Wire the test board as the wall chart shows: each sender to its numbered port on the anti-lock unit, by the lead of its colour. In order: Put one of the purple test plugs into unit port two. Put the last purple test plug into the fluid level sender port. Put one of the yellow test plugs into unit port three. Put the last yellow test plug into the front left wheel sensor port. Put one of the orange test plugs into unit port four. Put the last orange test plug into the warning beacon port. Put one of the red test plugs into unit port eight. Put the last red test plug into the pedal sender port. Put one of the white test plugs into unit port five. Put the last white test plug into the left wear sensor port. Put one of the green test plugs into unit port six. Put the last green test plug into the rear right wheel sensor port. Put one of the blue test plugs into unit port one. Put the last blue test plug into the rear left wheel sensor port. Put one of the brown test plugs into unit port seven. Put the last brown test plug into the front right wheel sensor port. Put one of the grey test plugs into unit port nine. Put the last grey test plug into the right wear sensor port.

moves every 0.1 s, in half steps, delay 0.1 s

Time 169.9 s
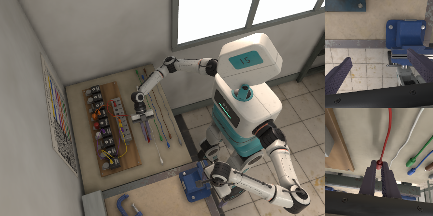C558 R469882438519574435594505533013e503831539 L547827341500600500456500590128e616778319

R477406519521472536500
R459418523521470539500
R440436527521468539500
R427456529522466540500
R420470527522466543500
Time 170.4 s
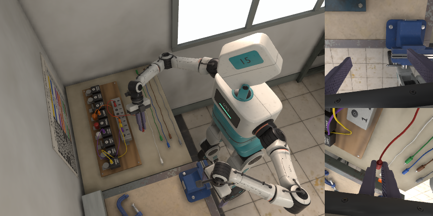C558 R458860444506589455575526561013e496819532 L547827341500600500456500590128e616778319

R418478527522468543500
R418482530522468543500
R419482528523466544500
R419482528523466544500e493476493
R418482527522468543500e497480500
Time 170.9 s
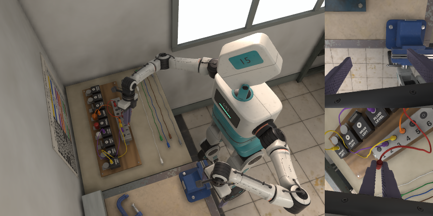C558 R436854452481594472538533586013e492813527 L547827341500600500456500590128e616778319

R416480528522468543500e499486501
R415480530522468543500e503492509
R413480531521466544500e503496511
R412490533522466543500e507502516
R410506534521468541500e508508517
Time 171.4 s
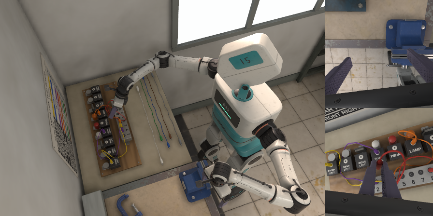C558 R412849460451585480496521598013e493810529 L547827341500600500455500590128e616778319

R423534527519470540500
R449570519518472538500
R474588511514480529500
R494582503
R500568500500498503500
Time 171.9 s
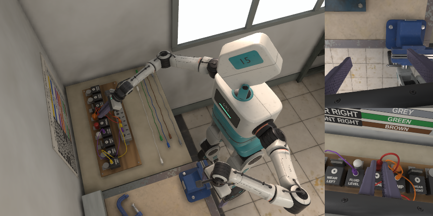C558 R397864465432570479470500595013e496819533 L547827342500600500456500590128e616778319

R501552499
R503534500
hold
R500504500
hold
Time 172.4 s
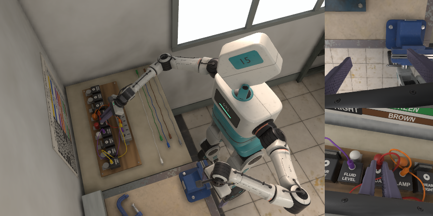C558 R397874465432570478469500595013e497822533 L547827341500600500456500590128e616778319

hold
R500504500
R500510500
R500512500
R500514500
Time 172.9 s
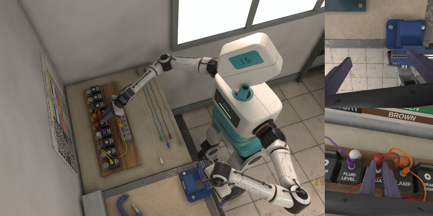C558 R397875465432570478469500595013e497822533 L547827341500600500456500590128e616778319

R500518500
R501524501
R503536503501500496500e497502494
R504548501503500492500
R504546501504500490500
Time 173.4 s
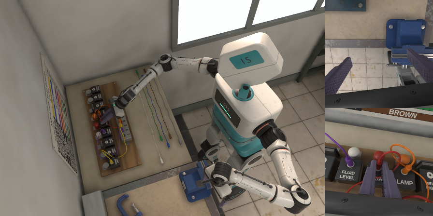C558 R397878466431569478470500595013e497823532 L547827341500600500456500590128e616778319

R507550502507500490500
R508544503
R508540503503500492500
R504520501500500494500
R503500500499500496500
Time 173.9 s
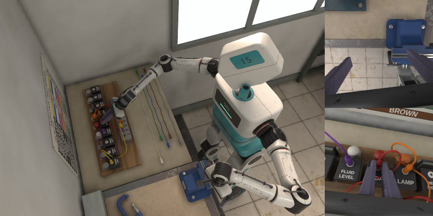C558 R397879466431569479470499595013e497823532 L547827341500600500456500590128e616778319

R501494499
hold
hold
R501494499499500501500
hold
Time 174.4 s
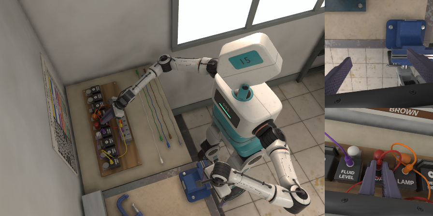C558 R397879466432570479470500595013e497823532 L547827341500600500456500590128e616778319

hold
R500498500500500500500
hold
hold
hold
R500500500
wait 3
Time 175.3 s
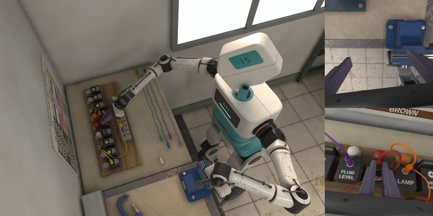C558 R397879466432570479470500595013e497823532 L547827341500600500456500590128e616778319

R500500500500500500510
R500500500500500500508
hold
hold
hold
R507484502
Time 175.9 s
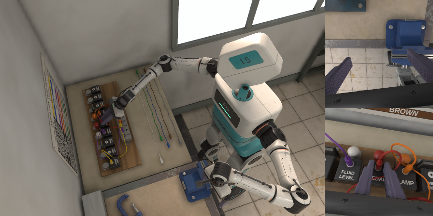C558 R397879465432570479470500595021e497823532 L547827341500600500456500590128e616778319

R515458504
R525432509506496497500
R534416512513490493500
R542414520524482488500
R549424533534474481500
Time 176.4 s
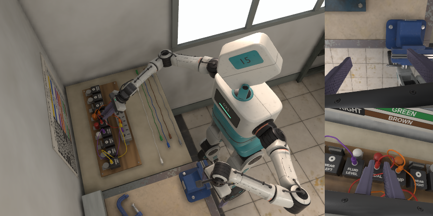C558 R405861469437575481463492592021e497815537 L547827341500600500456500590128e616778319

R556448546541468477500
R560474559543466475500
R560496565543466475500
R557510567546466475500
R554518564546466475500e500480503
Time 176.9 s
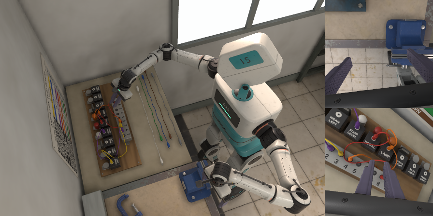C558 R420854484458591498433471568021e498807541 L547827341500600500456500590128e616778319

R553518563546466475500
R553516563546466475500
R554516562544466474500
R553518563544466474500
R553518563544466477500
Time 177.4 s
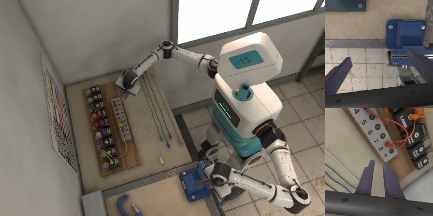C558 R435859501475593526409468528021e498805542 L547827341500600500456500590128e616778319

R553518563544468477500
R556518563544468477500
R553526566544468477500
R548540567541468477500
R537552559537472478500
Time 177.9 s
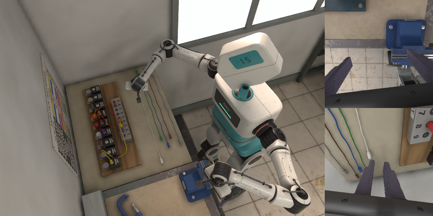C558 R449866519481581556402486487021e501806545 L547827341500600500456500590128e616778319

R522560546533476482500
R507558530524482488500e496512493
R498550518514488492500
R498532510
R500516503501498499500
